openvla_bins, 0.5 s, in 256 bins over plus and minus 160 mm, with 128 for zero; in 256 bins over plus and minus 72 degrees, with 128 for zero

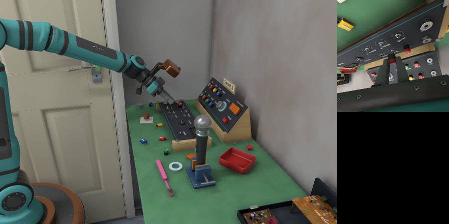R 12 -54 1198, 73 65 23, 10 -43 90, 16. Camera 571, -1 -90 -44

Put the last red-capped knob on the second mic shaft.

122 131 140 128 128 128 0
